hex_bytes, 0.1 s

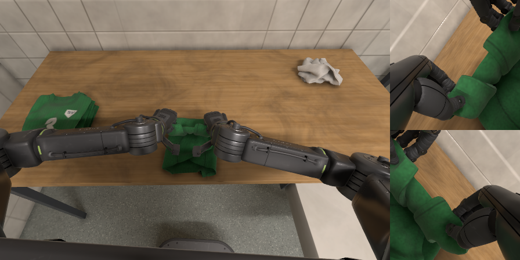R 47 503 349, 0 96 26, -21 -26 94, 0, tips 15 41 101, 18 54 106, 4 52 105, -10 46 102, -24 47 92. L -77 504 359, -1 97 26, -34 24 -91, 1, tips 14 -37 102, 13 -52 106, 4 -49 105, -11 -45 103, -23 -45 92. Base. Head 3 55. Camera 1409, 0 82 57, 100 0 0

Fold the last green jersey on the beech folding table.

8177BD83E800800800FFF800800800800800800800800800800800800800800800812841844800800800FFF800800800800800800800800800800800800800800800800800800800800
